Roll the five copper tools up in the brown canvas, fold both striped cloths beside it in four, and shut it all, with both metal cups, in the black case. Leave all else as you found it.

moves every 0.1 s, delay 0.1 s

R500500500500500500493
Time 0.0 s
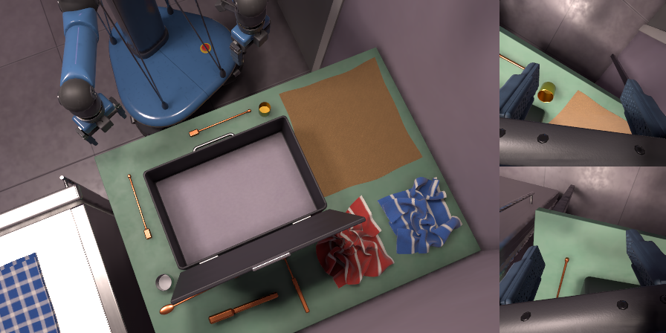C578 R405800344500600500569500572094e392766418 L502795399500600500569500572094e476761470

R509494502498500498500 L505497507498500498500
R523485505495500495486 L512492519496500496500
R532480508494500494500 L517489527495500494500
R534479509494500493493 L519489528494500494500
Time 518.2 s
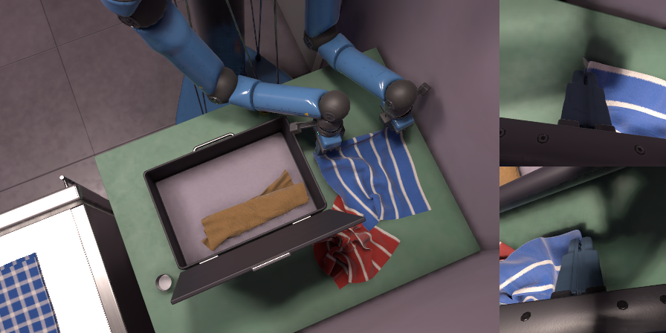C578 R552823332500597476473523594001e482794371 L608825353524597496539487409002e551802415

L503493503498501497500
hold
hold
hold
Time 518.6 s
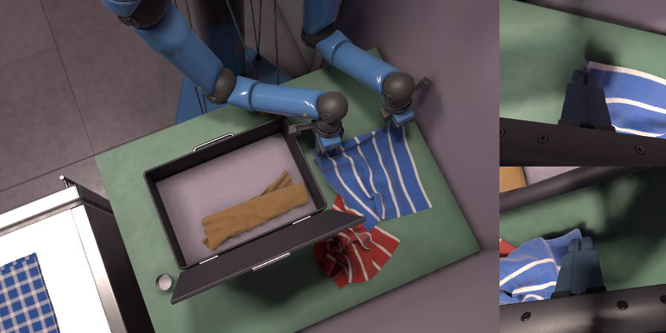C578 R552823332501597477471522593001e481794371 L608823354526596493538483409002e551802416

R500498500 L501498500
R501496501 L500496500
R500497501 L501496500
hold
hold
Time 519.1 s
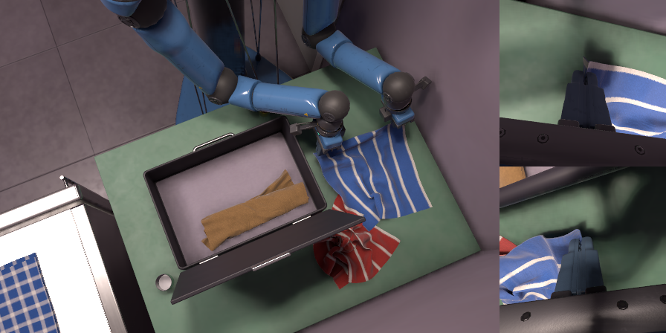C578 R553822332501597477471522593001e482794371 L608822354527596493538483409002e551802416

hold
R499499500 L500499500
R499495500e500495500 L500495500e499495501
R499489500e500489500 L501489500e499489501
R499484500e499483500 L501484500e500483501
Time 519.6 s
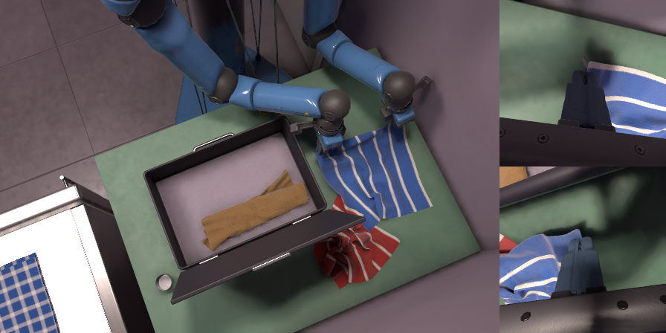C578 R553819332500597477471522593001e482791371 L608820354527596493538483409002e551800416

R499480500e500480500 L501479500e500480500
R499476500e501479500 L500475500e501479499
R499475499e501479500 L500475500e501480499
R499476499e501479500 L501476500e501480499
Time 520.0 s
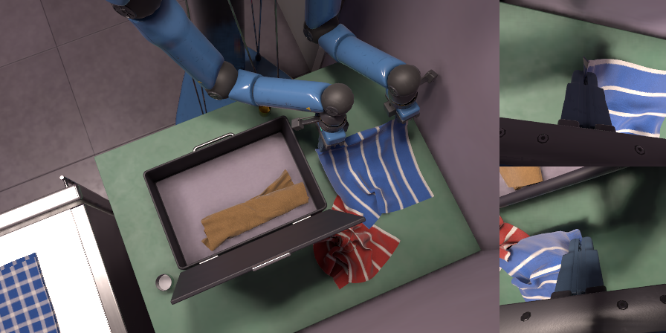C578 R553809332500597477471523593001e483782371 L608809354527596493538483409002e551791415

R499478500e500480500 L501478500e500480500
R499481500e499480500 L501481500e500480501
R499481500e499480500 L501481500e499480501
R499480500e500480500 L501480500e500480501
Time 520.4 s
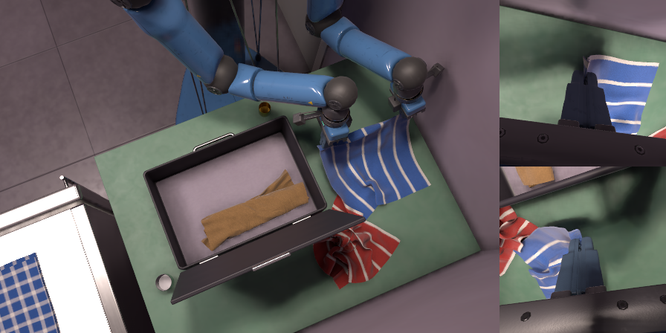C578 R553800332500597477471522593001e483773371 L608800354527596493538483409002e552782415

R499479500e500480500 L500479500e500480500
R499479500e500480500 L500479500e500480500
R499481499e500480500 L501480500e499480501
R499480499e500480500 L501479500e500480500
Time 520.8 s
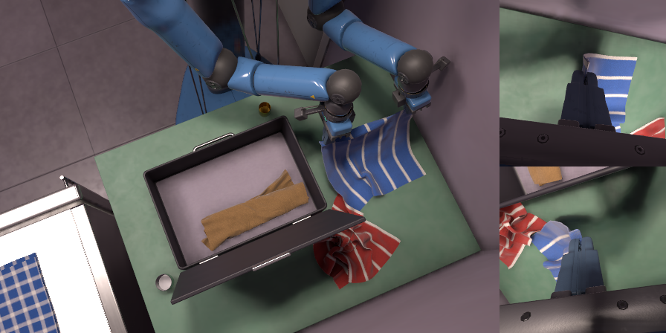C578 R553791332500597477471522593001e483764371 L608791354527596493538483409002e552773415

R499479500e500480500 L501480500e500480500
R499479500e500480500 L501480500e500480501
R499481500e500480500 L501480500e499480501
R499481500e499480500 L500480500e499480501
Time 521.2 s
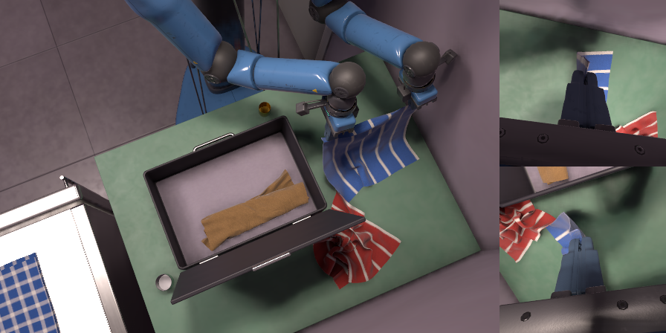C578 R553782332500597477471522593001e483755371 L608782354527596493538483409002e552763415

R499480500e500480500 L500480500e499480501
R499482500e499480500 L501482500e499480502
R499486500e498481501 L501487500e498481503
R499492500e498488501 L501492501e498488503
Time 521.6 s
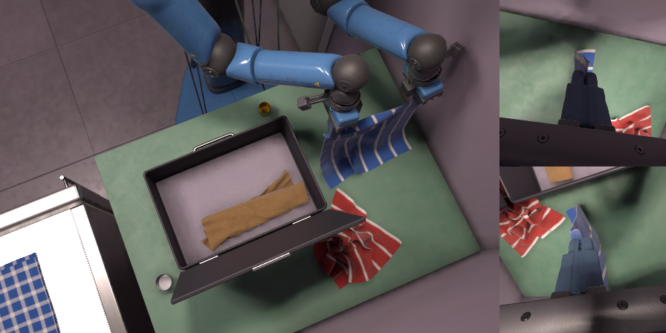C578 R553774332500597477471522593001e482746371 L608774354527596493538483409002e551754415

hold
hold
hold
hold
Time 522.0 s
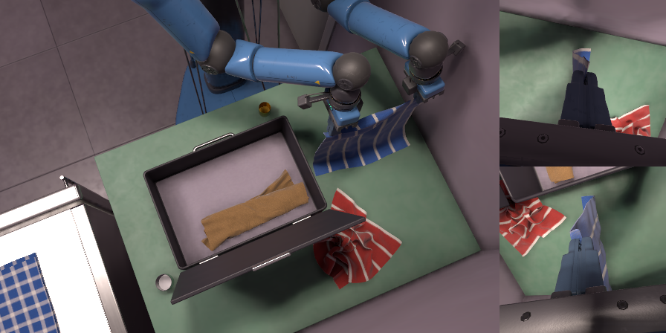C578 R553773332500597477471522593001e482745371 L608774354527596493538483409002e551754416

hold
L500499500
hold
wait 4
R497505504501500501500 L499505504
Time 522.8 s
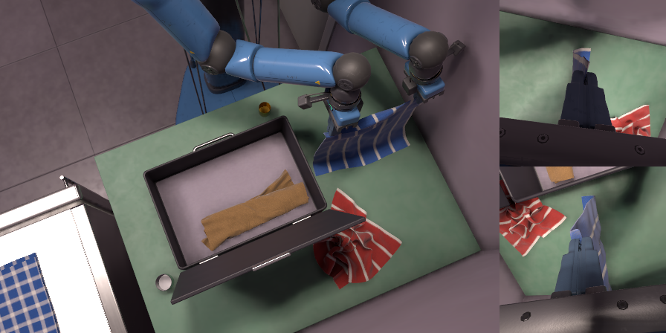C578 R553773332500597477471522593001e482745371 L608773354527596493538483409002e551753416

R495510509502500502500 L497510509501500500500
R494513511503500502500 L495512511502500500500
R494513512504500502500 L496512510502499500500
R494513511504500502500 L496512510502499501500
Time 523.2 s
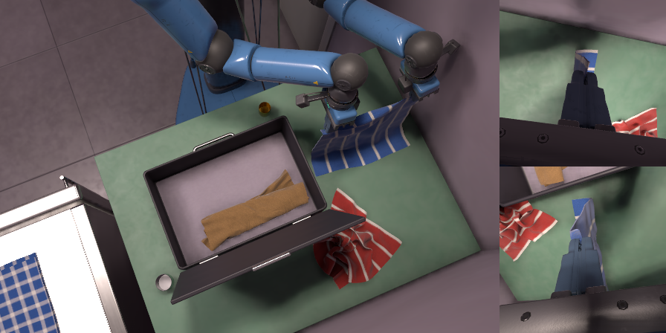C578 R551778337498598481470517594001e480746372 L607778358526596496538485409002e548754420

R495513511503500502500 L496512510502500501500
R495513512503500501500 L495513511503500501500
R494513513504500501500 L495514512503500501500
R493513513504500502500 L495513512503500501500
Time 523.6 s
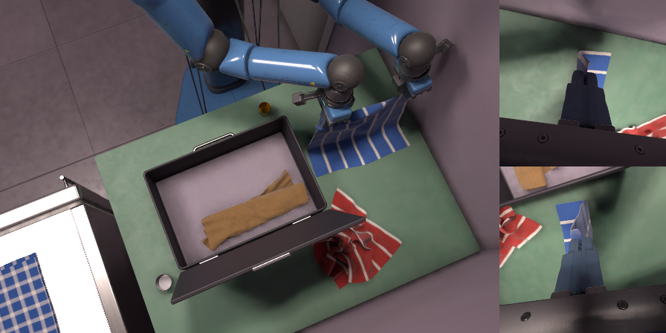C578 R549784342497599487470512595001e477747374 L604784363525597499538489408002e545754424

R493514513503500502500 L495513512503500501500
R494514513503500501500 L496513512503500501500
R494514513504500501500 L496513512
R494514512504500502500 L496514511503500501500
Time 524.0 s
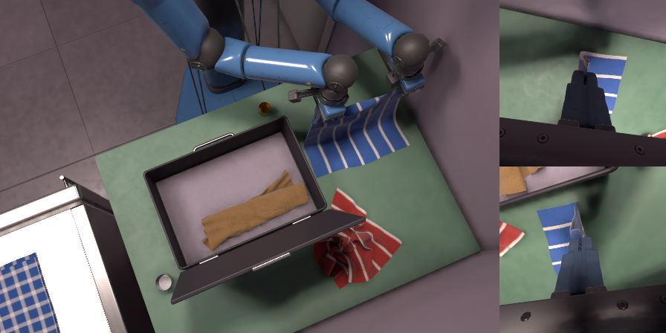C578 R546790347495600492470506595001e474749375 L602790368523597503539494408002e542754428

R494515511503500502500 L496515511504500501500
R495516510503500501500 L496516511503500501500
R495515510503500501500 L496514510503500501500
R496509507502500501500 L497508506
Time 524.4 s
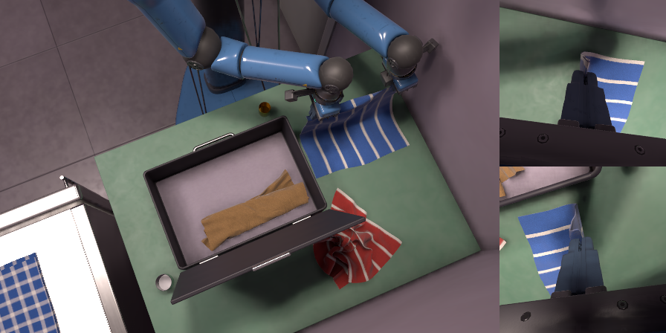C578 R544797352494600497470501595001e472749376 L600797373521597508539499408002e540754430

hold
hold
hold
hold
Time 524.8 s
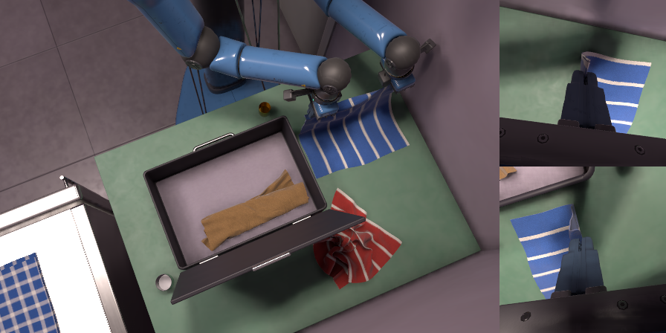C578 R544798353493600497470501595001e472750377 L600798373521597508539500408002e540754431

L501500500
R499500500
hold
R500501498 L501500498499500499500
R503504490496498500500 L504503491497500498500
R505506483493497500500 L506506484494500498500
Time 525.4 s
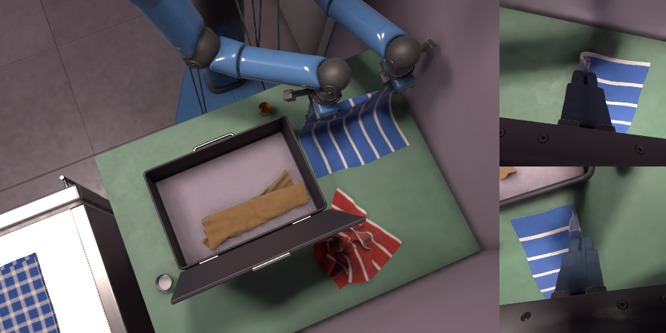C578 R544798352494600496469501595001e472749376 L601798372522597507539498408002e540754430

R507508480492497500500 L507508480493500497500
R507508480492497500500 L508508481493500496500
R506508483492498500500 L507508484493500497500
R504508485493500500500 L505508487494500498500
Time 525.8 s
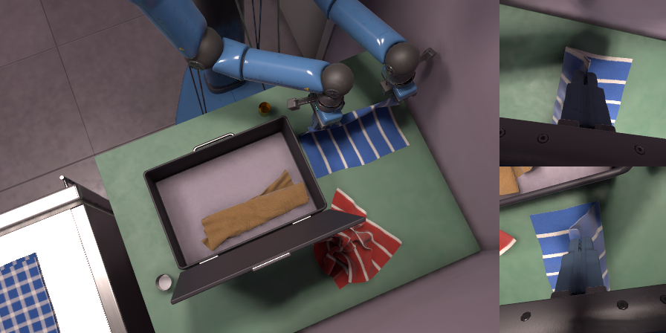C578 R547802343494599485465512593001e475749375 L604802364526597498538487409002e541754429

R504509487494500500500 L505509488495500497500
R504509487494500500500 L505509487495500497500
R504509487494500500500 L505509487495500498500
R504509487494500499500 L505509488495500498500
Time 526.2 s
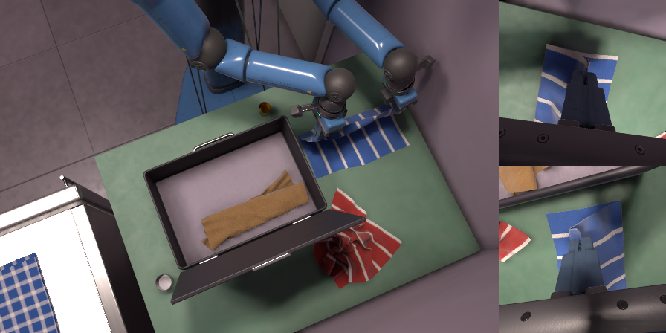C578 R549806338495597476465521592001e476748375 L605806358528595490538479410002e542754428

R504510487494501500500 L505510489495500497500
R504511488494501501500 L505511489495500497500
R503512489495500501500 L505511489495500498500
R503512489495500500500 L505511490496500498500
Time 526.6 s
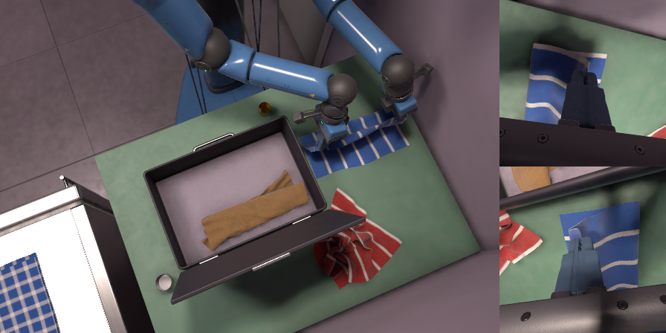C578 R551810332494595468466528590001e479747374 L607810353531594483537472412002e542754428

R504511488494501500500 L504511490496500498500
R504512488494501501500 L504511489495500498500
R504514489494501501500 L505514489495500497500
R504516489494501500500 L506517490495500497500
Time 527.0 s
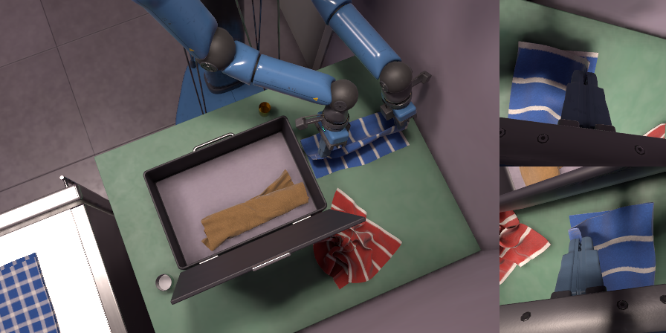C578 R553816327494592461467535588001e483745373 L609816349534591477537465414002e543754426

R503518488494501500500 L505518490494500497500
R504517488494501500500 L505517490494500498500
R503515491496501500500 L504514492
R502512494497500501500 L503511495498500499500
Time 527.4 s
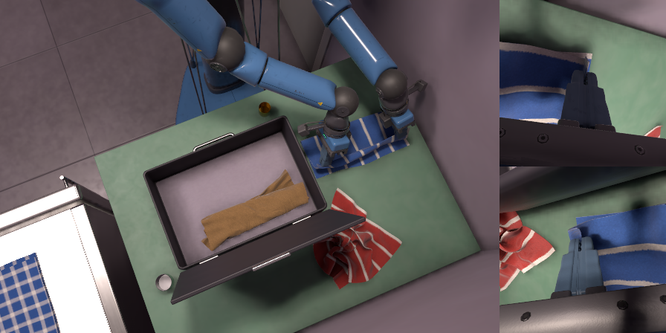C578 R555823323493588454468542585001e489741371 L611823344536588471535458417002e545754424

R501511495498500501500 L502511496
R500510496 L502510497499500499500
R500506497499501500500 L501505498
hold
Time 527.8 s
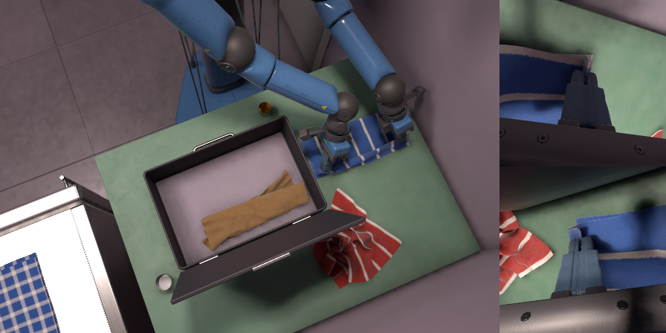C578 R556828321492587452468544584001e494738370 L612828342537588469535456417002e546754423

R499500500
hold
R499500500500500501510 L501500500500500499510
R499500499501500501507 L501500500501500500505
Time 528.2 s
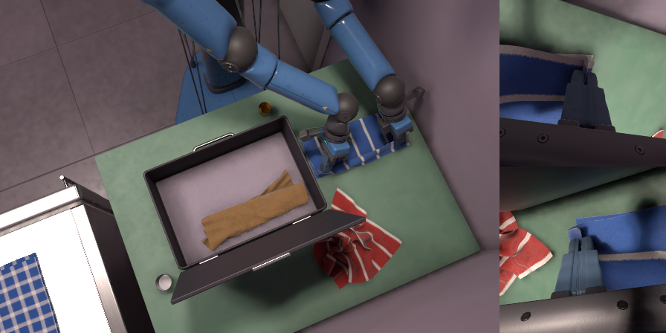C578 R556828321492587451468544584001e494738370 L612828342537588469535456417002e546754423

R500499498501500501511 L501499499501500500509
R501499497 L501499498501500500500
R501499497501500500515 L501499498501500501505
R501498498502500500500 L501499498501500501500
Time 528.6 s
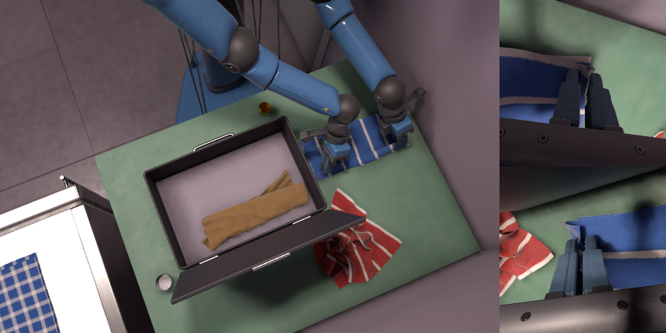C578 R556828320491588452468543584008e495737369 L612828342537588470535457416012e547754422

R502498498502500501506 L501499497502500500508
R503497495502500501500 L502497494502500501500
R503496493502500501503 L503496492502500501509
R504495492502500501500 L504495490502500501500
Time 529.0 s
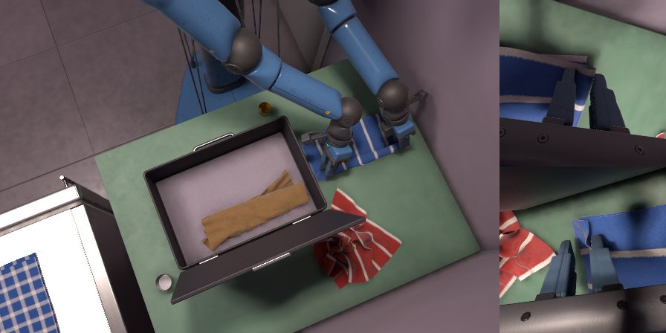C578 R557827318490589455467540586024e497735366 L613827340536589472535460415023e549754419

R504494492502500500500 L503494491502500501500
R503490496503500500500 L502490493502500501500
R503486499503500500500 L500487496503500501500
R502485499503500500500 L500485497503500501500
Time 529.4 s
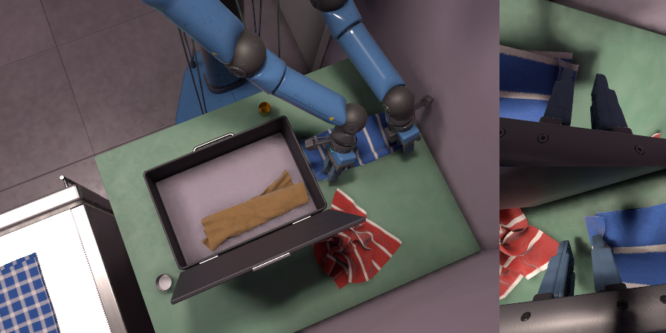C578 R559823315490591459467536587024e497735365 L615823336534591476536463414023e551753415

R501485499503499500500 L500485497503500501500
R502485499503499500500 L500484497503500501500
R503487498503500500500 L499486497503500501500
R502492499 L500492498
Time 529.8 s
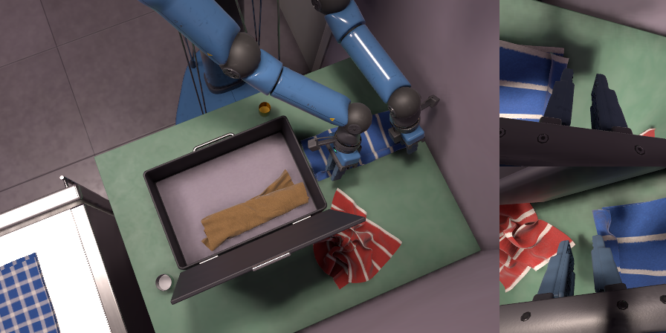C578 R560817315491592463466532588024e495736364 L614817335533592480536468413023e552753413

hold
L500500500
hold
R499498501 L499499501500498501504
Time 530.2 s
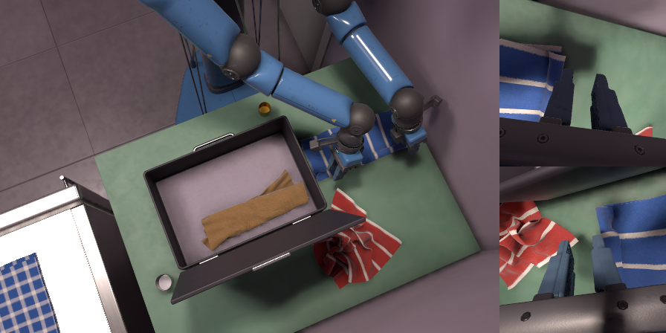C578 R560816315491593464466531589024e495736364 L614816334533592481536469412023e552753413

R494490502501499499500 L496498502499493503500
R490481504502498498503 L494496503498488505507
R488478505502498497500 L493495505497486505500
R488477505502498497504 L493495505498485505510
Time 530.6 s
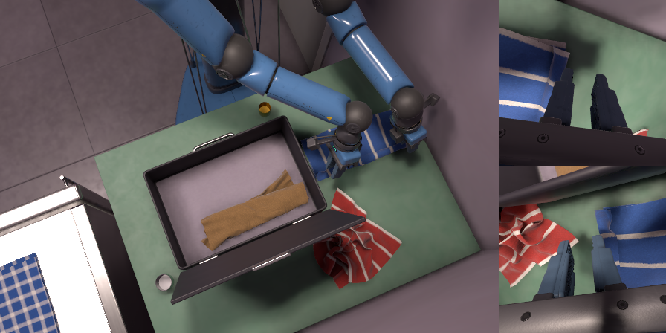C578 R558810316493594465465530589024e487742367 L613814335530594483549469418029e552753413

R488477505502499498500 L493495505498486506500
R488478505502499498500 L493495504498486506503
R489478505502498498500 L493496505498485506500
R489478505502498498500 L493496504498486506504
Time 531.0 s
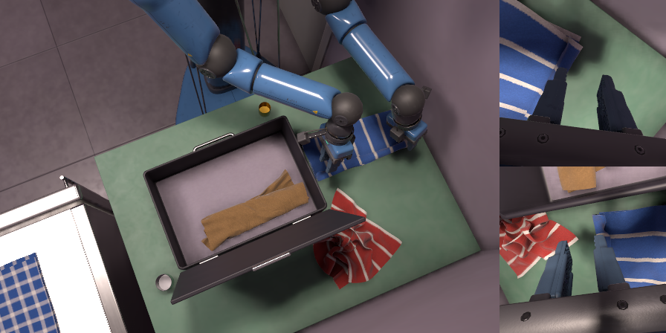C578 R552800318498595468464529589028e479746369 L609812337526596486568472433036e552753413

R489478505502498498500 L493496505498486506500
R485479503502499498503 L492496504498486505500
R471485496 L491499503499487504500
R457492490500500500500 L490503501499489504504
